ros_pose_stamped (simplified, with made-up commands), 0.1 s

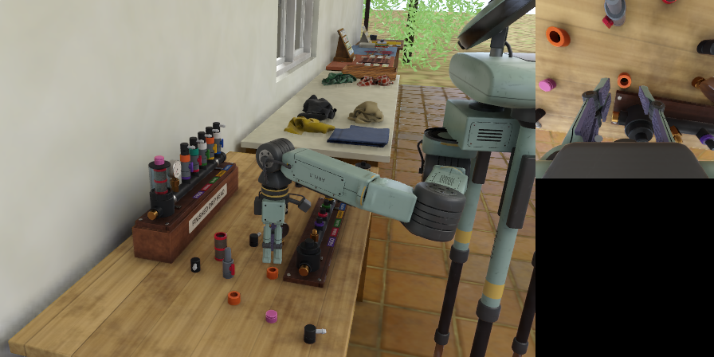R 652 182 875, 0 0 -100, 2 -100 0, 46. Base. Camera 559 1189 1459, 10 -93 -36, -99 -12 2
pose: {position: {x: 0.6515, y: 0.1825, z: 0.8754}, orientation: {x: 1.000, y: 0.012, z: 0.000, w: 0.001}}
gripper: {position: 0.0464}
base: {forward: 0.0000, left: 0.0000, turn_left: 0.000}

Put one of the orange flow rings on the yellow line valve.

pose: {position: {x: 0.6515, y: 0.1825, z: 0.8474}, orientation: {x: 1.000, y: 0.012, z: 0.000, w: 0.001}}
base: {forward: 0.0000, left: 0.0002, turn_left: 0.000}
